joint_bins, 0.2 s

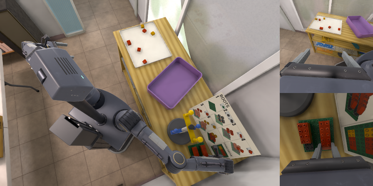R joints -80 -61 -114 43 -55 81 72, 180 -778 45, 10 10 -99, 72 -70 0, 30. L joints 70 -16 -16 115 42 85 56, 217 423 317, 71 -34 -62, -43 -90 0, 110. Torso joints 521. Base. Camera -43 -319 1156, 31 18 -94, 55 -83 2

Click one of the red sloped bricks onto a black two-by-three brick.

128 128 128 128 128 128 128 102 128 128 128 128 128 128 128 255 128 128 128 128
